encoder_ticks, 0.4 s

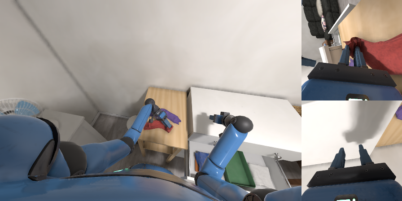R joints 23 5 129 13 -101 -16, 507 -343 456, 59 0 -81, 1 100 0, 44. L joints -13 17 80 55 -106 -7, 447 -52 338, -37 -72 -59, 35 48 -81, 18. Torso joints 697. Base. Head 11 52. Camera 104 15 1054, 61 12 -78, 20 -98 0
2310,2107,3521,2199,903,1865,44,1895,2246,2963,2669,842,1972,18,697,0,0,2048,2178,2635

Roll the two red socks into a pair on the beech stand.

2310,2107,3522,2199,903,1865,44,1914,2255,2972,2674,816,1975,18,697,0,0,2048,2179,2635
